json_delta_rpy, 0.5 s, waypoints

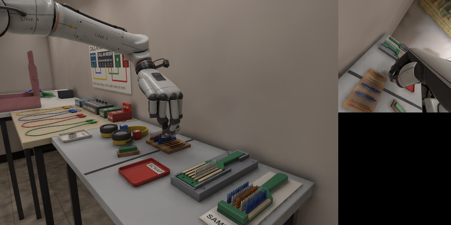R 671 -139 85, 1 1 -100, -25 -97 -1, 0, tips 21 57 176, 33 76 178, 9 76 178, -14 58 85, -30 58 77. Camera 157 -544 285, 77 60 -22, 61 -79 -2

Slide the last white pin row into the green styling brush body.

{"arm": {"position": {"x": -103.3, "y": -74.6, "z": 5.7}, "rotation": {"roll": -1.7, "pitch": 3.5, "yaw": 0.6}, "thumb": {"thumb_x": 2.0, "thumb_y": 16.0, "thumb_z": -6.0}, "index": {"index_x": -1.8, "index_y": -7.8, "index_z": -3.1}, "middle": {"middle_x": -0.4, "middle_y": -6.9, "middle_z": -3.3}, "ring": {"ring_x": 0.1, "ring_y": 1.4, "ring_z": -4.9}, "little": {"little_x": -0.3, "little_y": 1.3, "little_z": -4.0}}}
